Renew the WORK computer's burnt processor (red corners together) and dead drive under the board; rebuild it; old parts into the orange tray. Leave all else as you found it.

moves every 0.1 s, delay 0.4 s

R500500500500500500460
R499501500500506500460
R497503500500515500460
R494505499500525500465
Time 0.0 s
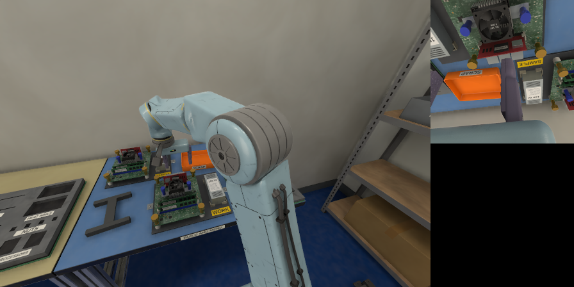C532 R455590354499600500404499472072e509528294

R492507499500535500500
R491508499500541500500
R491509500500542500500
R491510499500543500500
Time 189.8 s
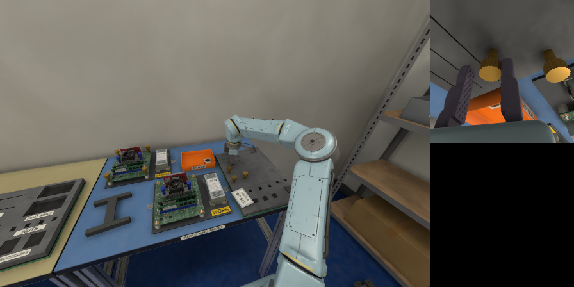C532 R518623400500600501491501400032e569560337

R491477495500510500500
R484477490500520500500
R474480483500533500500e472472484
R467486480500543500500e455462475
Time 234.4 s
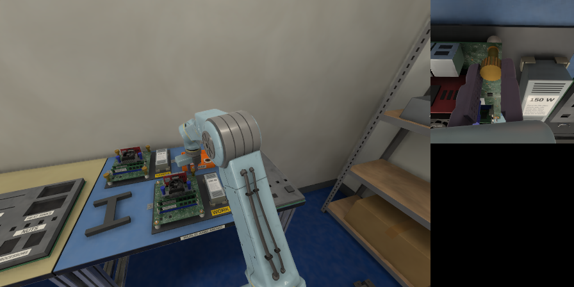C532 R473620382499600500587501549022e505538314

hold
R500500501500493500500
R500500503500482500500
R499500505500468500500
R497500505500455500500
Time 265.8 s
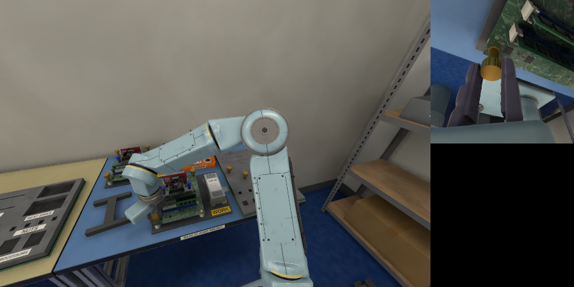C532 R448620325500600500557500582022e525541325

R502501497500538500500
R502501496500548500500
R502501495500553499500
R501501495500554499500
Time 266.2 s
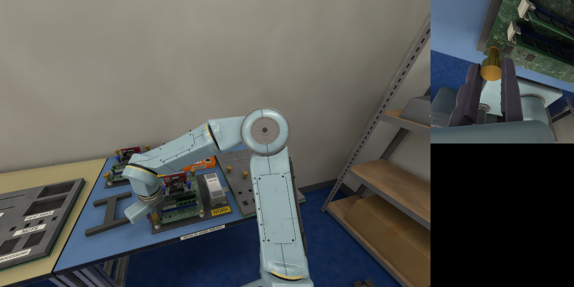C532 R448620325500600500566500575022e524540324

R500501495500554500500
R499501495500555500500
R497501496500555500500
R496501496500555499500e490495485
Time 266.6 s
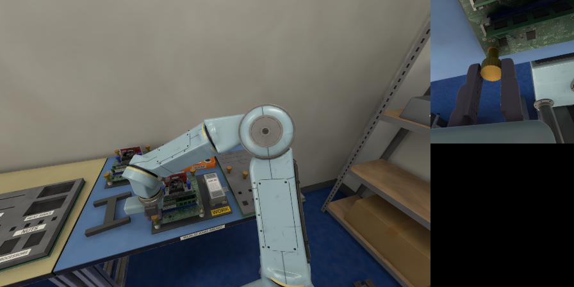C532 R449620323500600500599500512022e523535316

R496501497500554499500e491496488
R495501498500552500500
R495501499500551500500
R494501500500553500500
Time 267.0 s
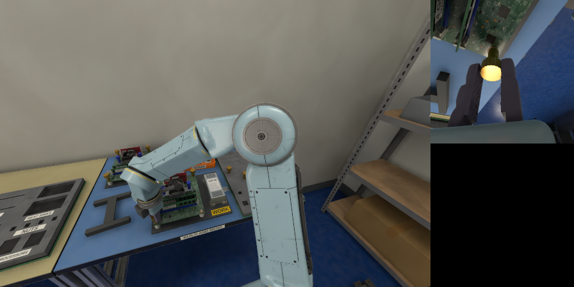C532 R448620321499600500576500435022e519531307

R494501501500553500500
R495500502500552500500
R495500503500551500500
R496500504500552500500
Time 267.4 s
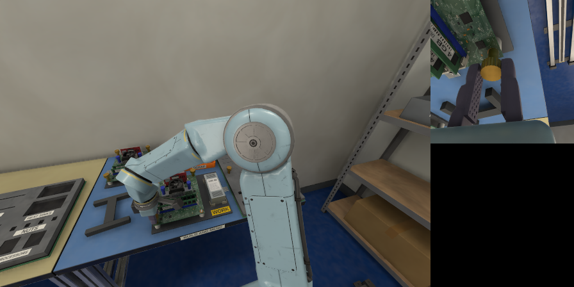C532 R446620320499600500506500400022e515529301

R496501505500553500500
R497501505500554500500
R498501506500555500500
R499501506499555500500e496501499
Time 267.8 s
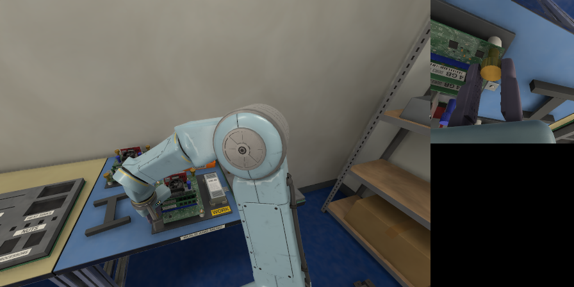C532 R444620321500600500433500426022e511528297

R501501506500554500500e497500499
R502500506500554500500
R503500505500554500500
R504500504500555500500
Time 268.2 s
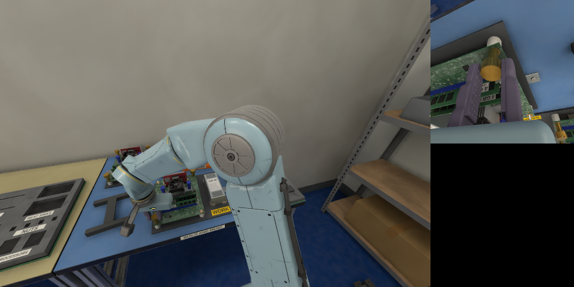C532 R443620323500600500400500500022e508528294

R504500504500555500500
R505500503500553500500
R505500501500551500500
R505500500500552500500
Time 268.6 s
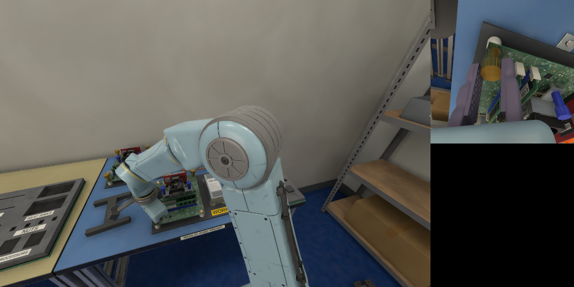C532 R444620325500600500432500573022e507528293

R505500500500549500500
R504500499500539500500
R502500499500526500500
R501500500500512500500
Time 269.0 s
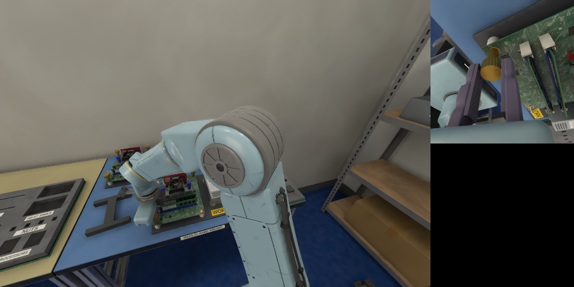C532 R446620325500600500506500600022e505527289

hold
hold
R500500500500500500510
R500500500500500500508
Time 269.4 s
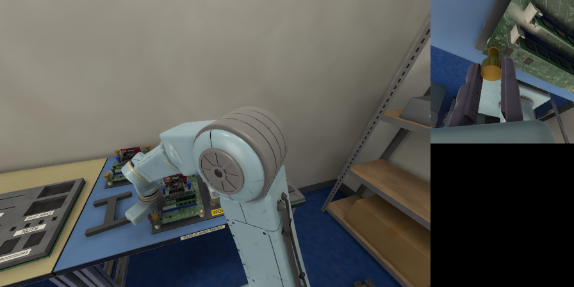C532 R447620325499600500554500584022e505527287

hold
hold
R500500501500496500500
R499500503500485500500
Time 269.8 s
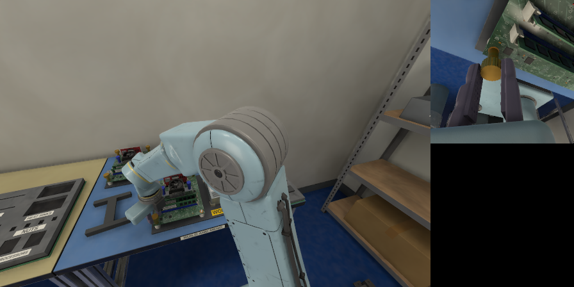C532 R448620325499600500555500583025e505527287

R498501504500472500500
R496501502500459500500
R494500501500451500500
R494499500500448500500
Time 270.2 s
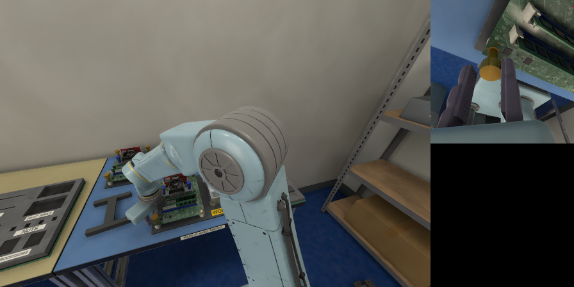C532 R448620325499600500550500586030e505527287

R494500498500446500500e503502510
R494500497500445500500
R495500496500445500500
R496500495500446500500
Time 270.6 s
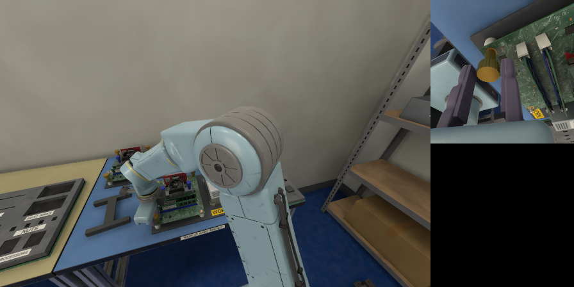C532 R446620326499600500489500599030e505528289

R497500494500446500500
R498500494500446500500
R499500493500445500500
R501500494500446500500
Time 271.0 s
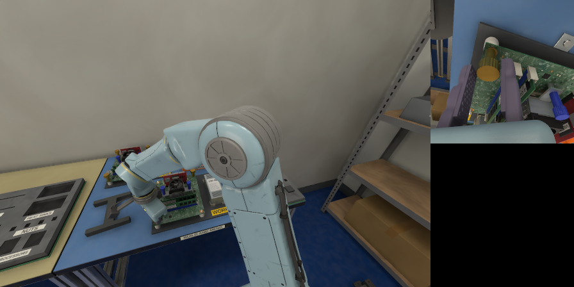C532 R443620325499600500418499558030e506528293

R502500494500446500500
R504500494500447500500
R504500495500447500500e509501507
R505500497500448500500e510501508
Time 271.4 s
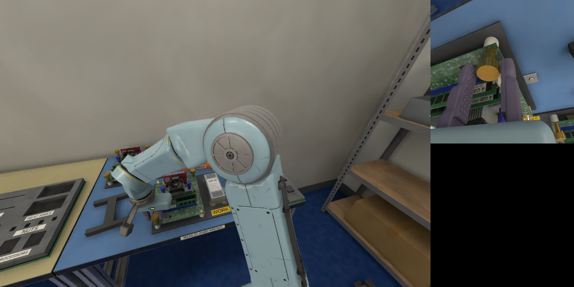C532 R443620322499600500402499479030e508529295

R506501498500448500500e509500507
R506500498500448500500e509500507
R506500500500449500500e510501508
R505500502500458500500e508502508
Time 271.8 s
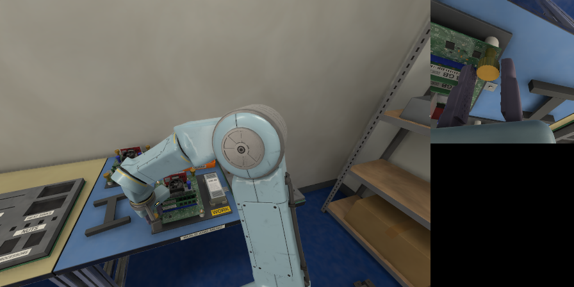C532 R444620320500600500448500415030e511528298

R503500503500469500470
R501500503500482500500
hold
hold
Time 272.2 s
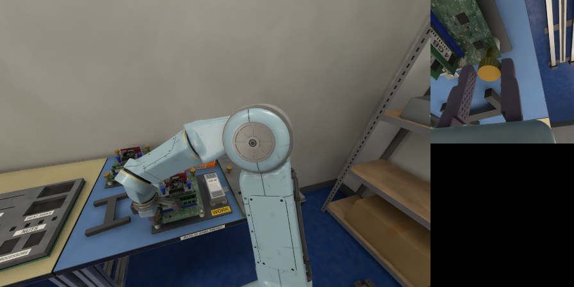C532 R447620320500600500522500402030e515529301

hold
hold
hold
hold
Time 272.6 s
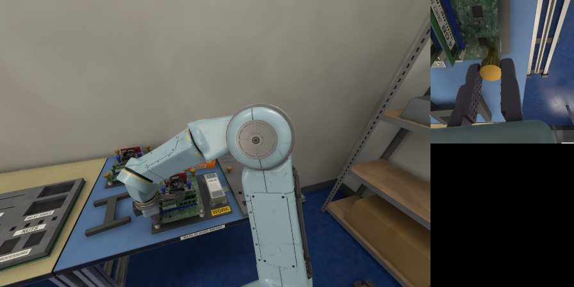C532 R447620320500600500543500410022e516530303

R499500500500512500500
R498500500500526500500
R497500500500538500500
R496500501500547500500
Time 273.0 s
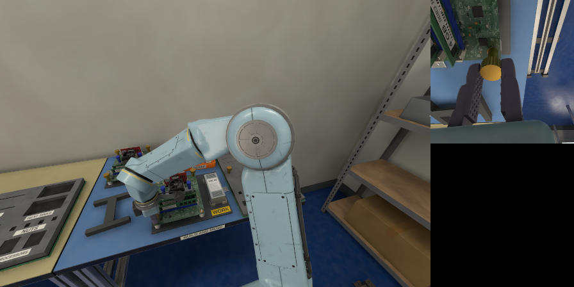C532 R447620320500600500543500410021e516530303

R495500501501551500500
R495500502501552500500
R496500503500553500500
R497500504500554500500
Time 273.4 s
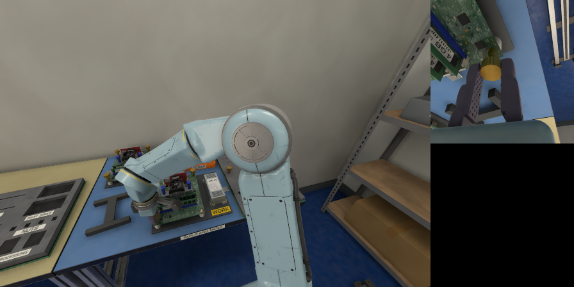C532 R446620320500600500501500400021e514529301

R497500504500553500500
R498500505500554500500e494500497
R499500505500555500500e495500497
R500500505500554500500e495500496
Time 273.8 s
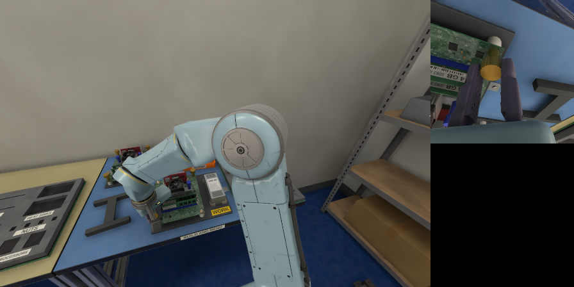C532 R444620321500600500429499430021e511528297

R501500505500549500500
R501500504500540500500
R501500503500530500500
R500500502500520500500
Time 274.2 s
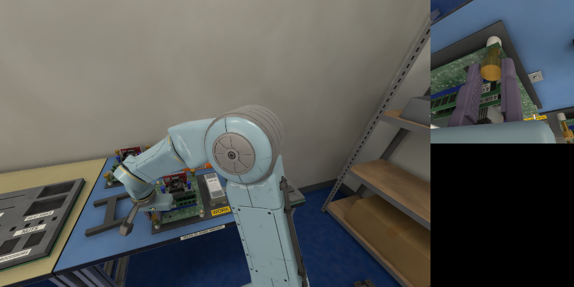C532 R443620323499600500400499505021e508528295

R500500501500516500500
R501500501500519500500
R501500502500523500500
R501500502500524500500
